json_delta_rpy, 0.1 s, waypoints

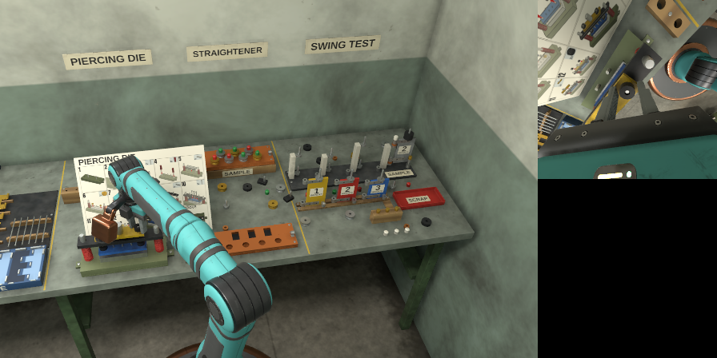R 403 198 149, 0 0 -100, -59 -81 0, 34. Base. Camera -685 -33 1300, 74 -12 -67, -13 -99 3

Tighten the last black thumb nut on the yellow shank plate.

{"arm": {"position": {"x": 0.2, "y": -0.2, "z": 0.8}, "rotation": {"roll": 0.0, "pitch": 0.1, "yaw": 23.5}, "grip": 0.32}, "base": {"forward": 0.2, "left": -0.1, "turn_left": -0.1}}
